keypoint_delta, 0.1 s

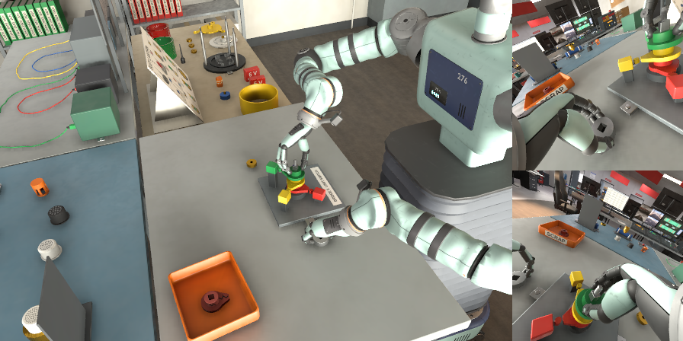R 55 657 768, 8 94 -33, -97 0 -22, 23, tips 13 22 104, 20 58 105, 5 58 105. L 101 740 606, -3 93 35, 99 0 11, 30, tips 13 -17 104, 20 -60 105, 5 -61 104. Base. Camera 754, -5 65 76, 100 7 0

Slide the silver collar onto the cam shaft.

R500500500504500501495500499t500499500i500501500m500501500 L500500500485500498516500502t506456477i497525491m499523490 B500500500
